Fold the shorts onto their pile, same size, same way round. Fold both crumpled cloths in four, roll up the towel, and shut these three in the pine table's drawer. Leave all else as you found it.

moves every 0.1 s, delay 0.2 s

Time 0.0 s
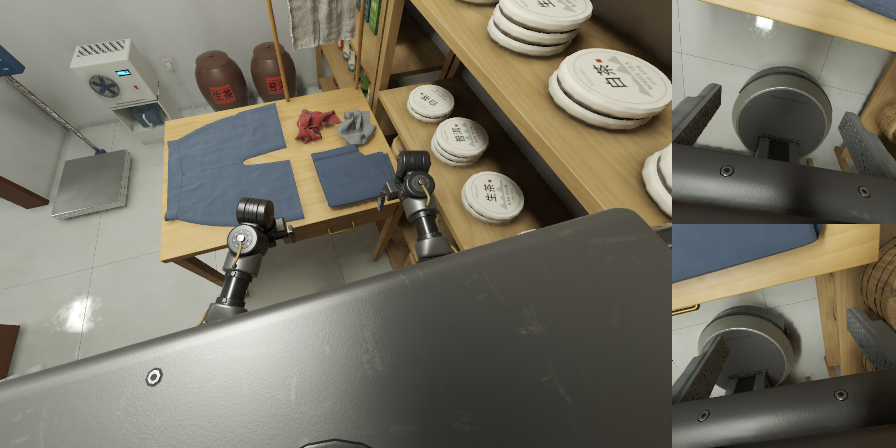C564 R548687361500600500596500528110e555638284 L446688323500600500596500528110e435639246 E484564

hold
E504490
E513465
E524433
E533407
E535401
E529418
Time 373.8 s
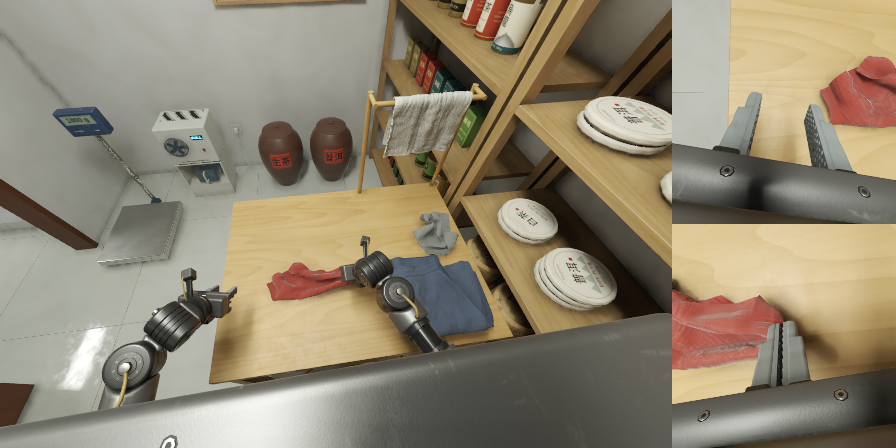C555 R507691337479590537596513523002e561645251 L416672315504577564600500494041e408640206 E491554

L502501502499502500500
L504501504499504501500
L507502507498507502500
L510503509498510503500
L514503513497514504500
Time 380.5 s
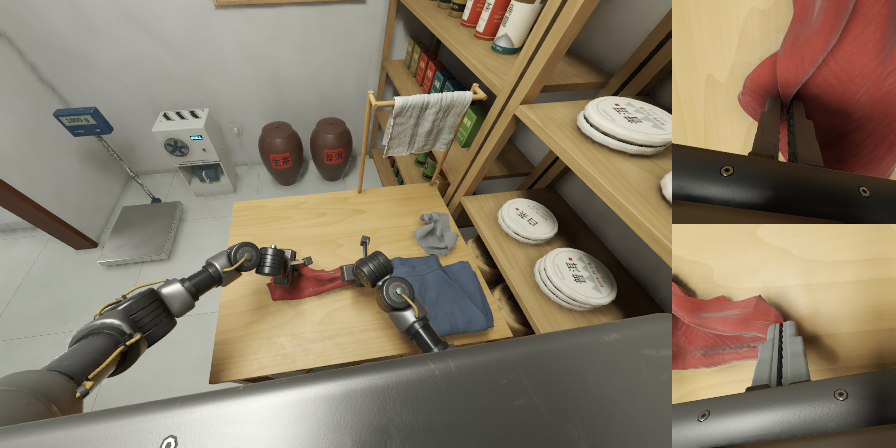C555 R507691337479590537596513523002e561645251 L460703344516593532492533406009e401623280 E491554

hold
hold
hold
hold
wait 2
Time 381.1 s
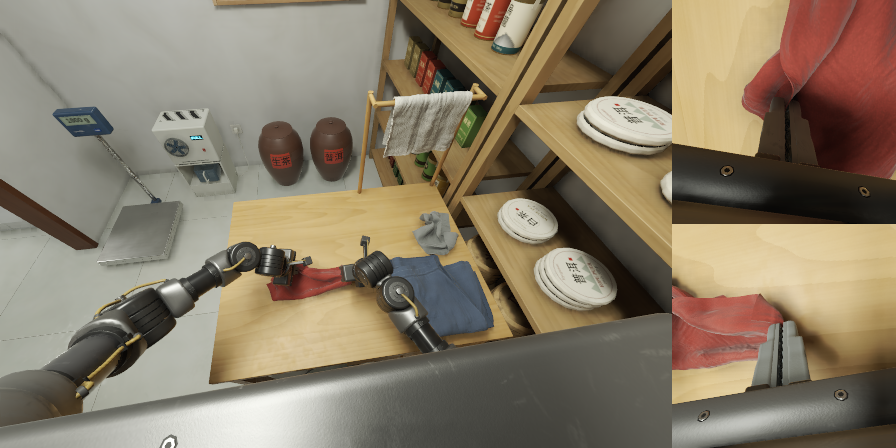C555 R507691337479590537596513523002e561645251 L459703344516593532492533406002e401623280 E491554

hold
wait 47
R500498501 L500496500
R500495503 L500491500
R500491505 L500483501
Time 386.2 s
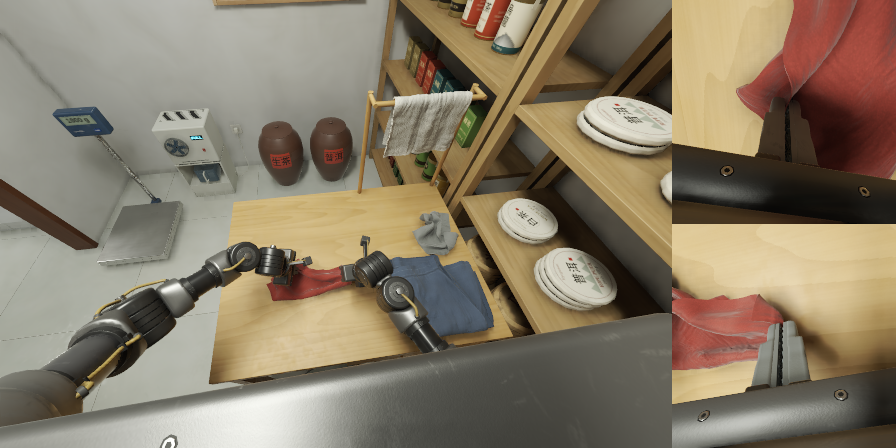C555 R507691337479590537596513523002e561645251 L459703344516593532492533406002e401623280 E491554

R500487507 L500477502
R499483509 L500470503
R499479511 L500465504
R499476512 L500463503
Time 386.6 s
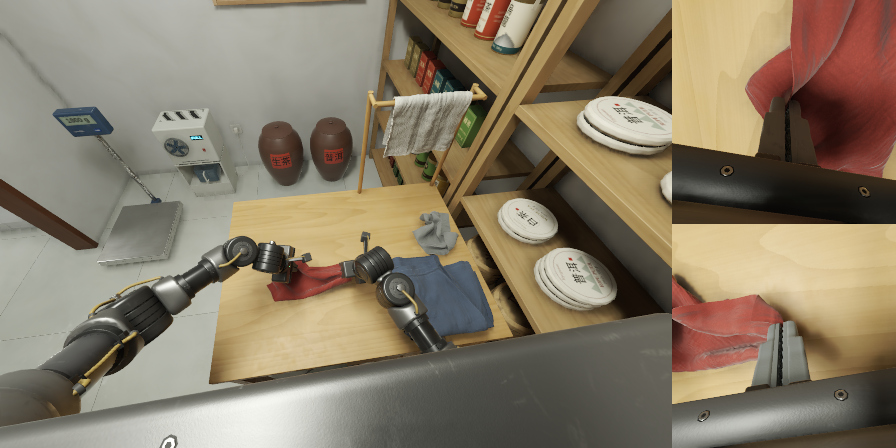C555 R507687339479590537596513523002e559645252 L459697344516593532492533406002e399622281 E491554

R499475512 L500462503500500500500
R499474511500501500500 L499462503501499500500
R499473510500502500500 L500462504501497501500e500487515
R500471510 L500462503501496501500e499480521
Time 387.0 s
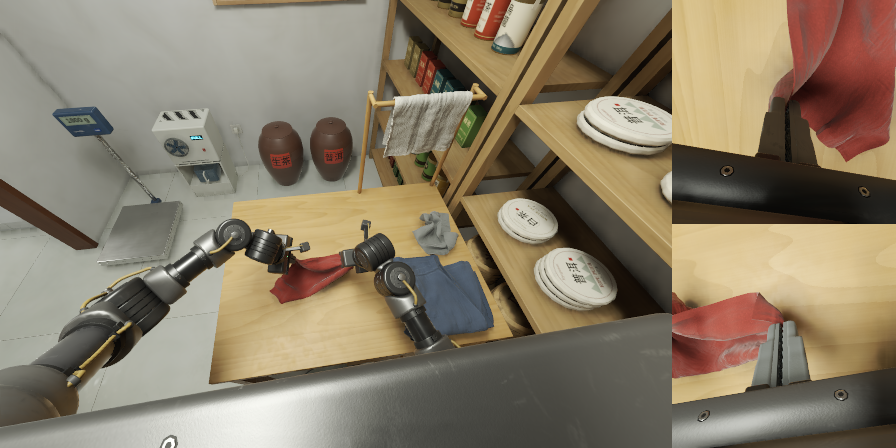C555 R507678343479590537596513523002e555644255 L459682345516593532492534406002e398619283 E491554

R500470510500502499500 L500461504502496501500e496471527
R499469510500502499500 L499462503502496501500e494465529
R499468510500503499500 L499462503501495501500e495461530
R499466510 L499461503501495501500e496456531
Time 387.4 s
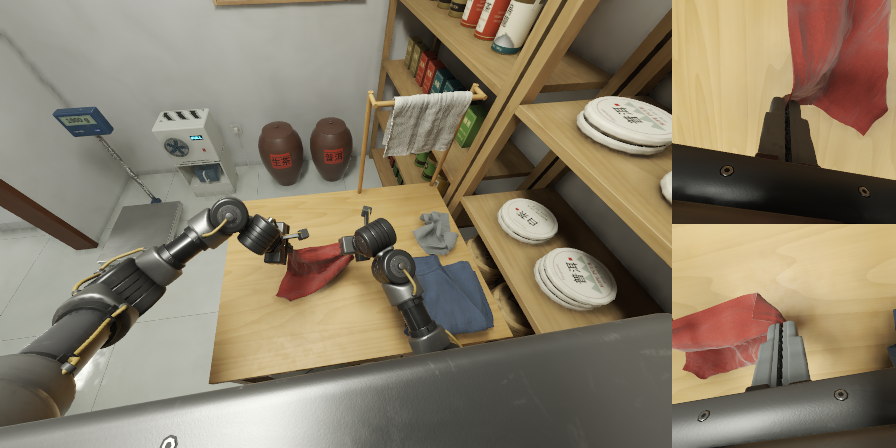C555 R507667347480590538597512521002e551644260 L459668347514592536496536407002e397612290 E491554

R500465509500502500500 L499462503501495501500e496449532
R500464508500502500500 L499462502502496502500e496443531
R499463508500503499500 L499462502501496502500e499442528
R500461509 L499461502501496501500e501441524
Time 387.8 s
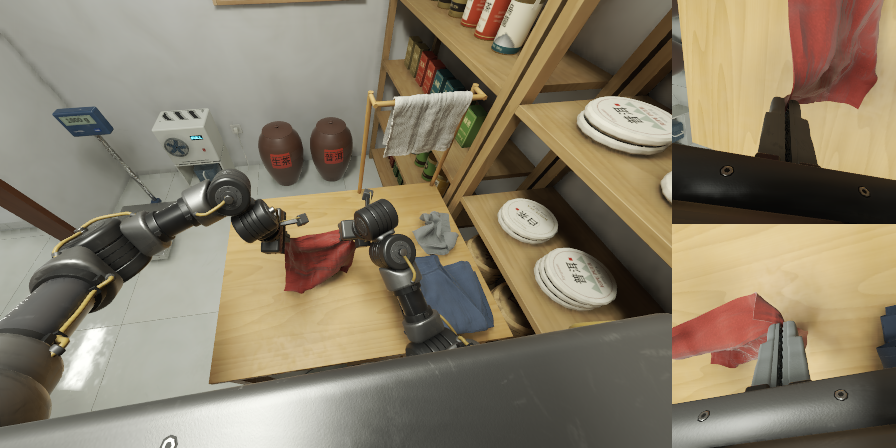C555 R506654350481590538598512518002e547642267 L459653348510592538502539408002e395596302 E491554

R500461508499502499500 L498462502501495501500e503444520
R500464507500502500500 L498466502501496501500e504451515
R499469505 L499471501501496501500e505460511
R500477503 L500479501e503471507
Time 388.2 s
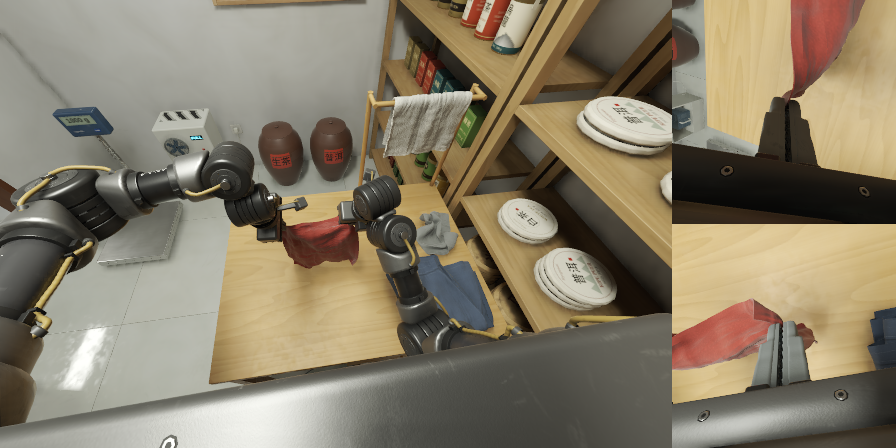C555 R506640353483591538598511515002e543639276 L458639348506591541506541409002e395574311 E491554

R500483502500501500500 L500485501501498500500e503479504
R500492501 L500493501e502488502
hold
R500500500
